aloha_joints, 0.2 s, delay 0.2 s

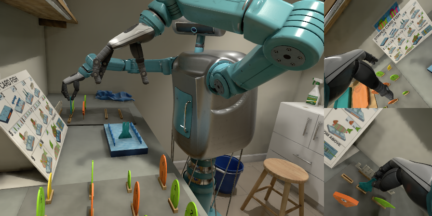R joints 88 54 -74 93 56 -64 42, 643 -305 114, 6 0 -100, 100 0 6, 0, tips 15 38 124, 24 52 126, 7 53 125. L joints -14 113 58 124 95 -79 54, 450 288 317, 0 0 -100, -100 0 0, 96, tips 15 12 123, 21 -106 124, 4 -106 125. Torso joints 223. Base. Camera 512 809 399, -30 -91 -28, -95 29 9
[-0.245, 1.978, 1.015, 2.163, 1.662, -1.376, 0.943, 1.00, 0.015, 0.012, 0.123, 0.021, -0.106, 0.124, 0.004, -0.106, 0.125, 1.532, 0.935, -1.288, 1.616, 0.977, -1.109, 0.740, 0.00, 0.015, 0.038, 0.124, 0.024, 0.052, 0.126, 0.007, 0.053, 0.125, 0.223, 0.000, 0.000, 0.000]

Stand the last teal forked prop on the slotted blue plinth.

[-0.246, 1.978, 1.014, 2.163, 1.661, -1.374, 0.943, 1.00, 0.015, 0.012, 0.123, 0.021, -0.106, 0.124, 0.004, -0.106, 0.125, 1.602, 0.900, -1.249, 1.594, 1.139, -1.135, 0.525, 0.00, 0.015, 0.043, 0.123, 0.023, 0.049, 0.125, 0.007, 0.052, 0.125, 0.224, 0.000, 0.000, 0.000]
